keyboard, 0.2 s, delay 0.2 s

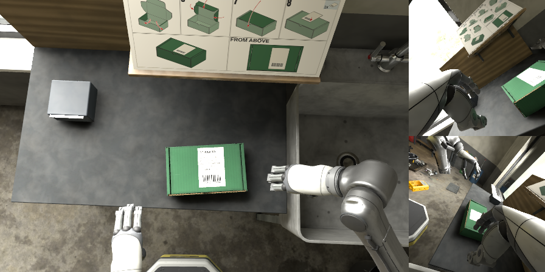R 222 894 50, -3 100 -2, -98 -3 21, 53, tips 13 16 134, 25 86 136, 7 85 136, -11 86 131. L -162 899 -37, -7 87 50, 7 50 -86, 53, tips 13 -17 134, 24 -85 136, 6 -85 135, -11 -86 131. Base. Camera 1079, 1 98 20, 100 -1 0

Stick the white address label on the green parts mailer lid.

esc
